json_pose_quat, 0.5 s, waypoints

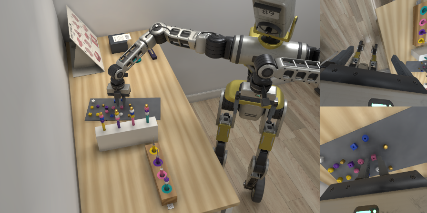R 187 -662 39, 0 1 -100, -17 99 1, 23. L 402 -33 340, 0 0 -100, 0 -100 0, 110. Base. Camera 1224 -125 1113, -69 -21 -69, -28 96 -2
{"right": {"position": [0.187, -0.662, 0.039], "rotation": [0.000, -0.085, 0.996, 0.004], "gripper": 0.023}, "left": {"position": [0.402, -0.033, 0.340], "rotation": [0.000, 1.000, 0.000, 0.000], "gripper": 0.110}, "base": [0.000, 0.000, 0.000]}

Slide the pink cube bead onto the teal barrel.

{"right": {"position": [0.188, -0.662, 0.018], "rotation": [0.000, -0.086, 0.996, 0.003]}}
